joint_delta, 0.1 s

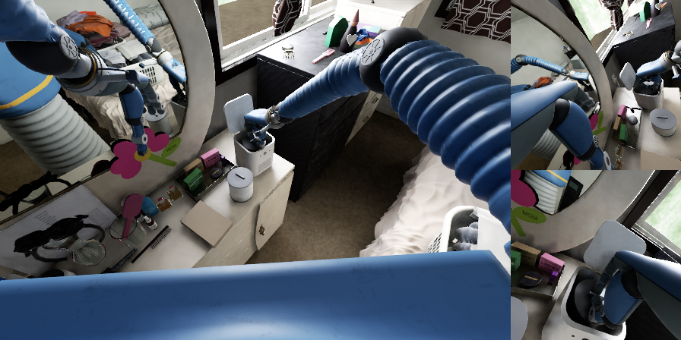R joints 93 0 22 57 -34 2 -2, 883 -48 965, 9 5 -99, 87 48 11, 0, tips 29 60 175, 33 88 178, 11 72 101, -19 69 90. L joints 153 2 -2 126 -4 11 1, 629 285 1278, 0 0 -100, -100 0 0, 154, tips 26 17 196, 37 -167 198, 7 -168 200, -22 -169 194. Torso joints 540. Camera 101 -3 1698, 63 -4 -78, -6 -100 0

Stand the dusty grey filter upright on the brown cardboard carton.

R505500500504501499500500t502509496i502492495m500500501r500499500
